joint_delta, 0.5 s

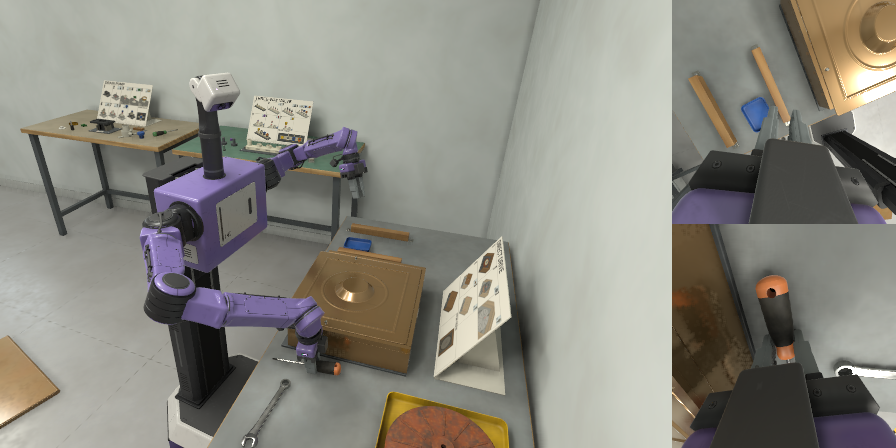R joints 93 49 65 101 -68 -69 56, 497 -189 11, 2 17 -99, 20 -97 -16, 27. L joints 116 108 90 128 -42 -113 35, 377 408 276, 34 -16 -93, -42 -91 0, 18. Torso joints 745. Base. Camera 900 -983 941, -35 81 -47, 91 42 3

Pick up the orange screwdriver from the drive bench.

R557525527533564422528490 L481368518466589494668536 T502 B500500500
